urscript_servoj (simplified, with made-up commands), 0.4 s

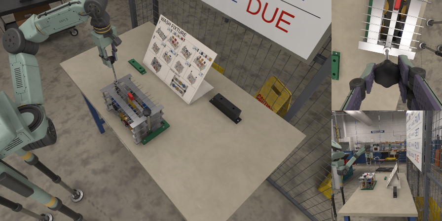R joints -68 122 61 95 -127 -111 -144, 623 60 302, 1 0 -100, -98 -19 0, 33. Torso joints 612. Base. Camera 328 -658 958, 37 45 -81, 77 -64 0
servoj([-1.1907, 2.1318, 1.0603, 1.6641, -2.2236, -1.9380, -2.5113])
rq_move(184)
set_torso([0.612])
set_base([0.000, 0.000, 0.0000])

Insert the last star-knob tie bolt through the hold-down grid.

servoj([-1.1990, 2.1096, 1.0505, 1.6858, -2.2117, -1.9448, -2.5838])
rq_move(203)
